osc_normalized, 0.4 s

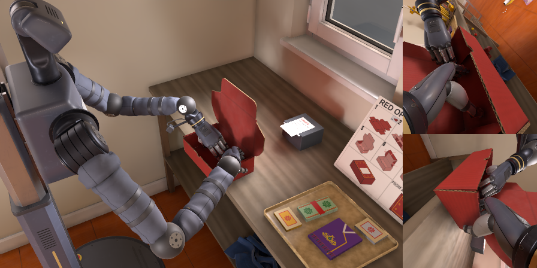R 585 -135 799, 70 4 -71, -6 100 0, 29, tips 14 30 126, 21 78 124, 4 71 123, -12 72 121, -27 75 109. L 544 6 774, 30 2 -95, -12 99 -2, 96, tips 15 14 121, 21 -106 124, 4 -106 125, -12 -107 122, -28 -104 102. Base. Camera 24 -1022 1808, 32 71 -63, 89 -45 -5

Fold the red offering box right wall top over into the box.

[0.000, 0.000, 0.000, 0.000, 0.000, 0.000, 0.68, -0.014, -0.026, 0.005, 0.000, -0.019, 0.006, 0.000, 0.031, 0.015, 0.000, -0.023, 0.006, 0.000, -0.029, 0.000, 0.000, 0.000, 0.000, 0.000, 0.000, 0.000, -0.88, 0.000, 0.000, 0.000, 0.000, 0.000, 0.000, 0.000, 0.000, 0.000, 0.000, 0.000, 0.000, 0.000, 0.000, 0.000, 0.000, 0.000, 0.000]
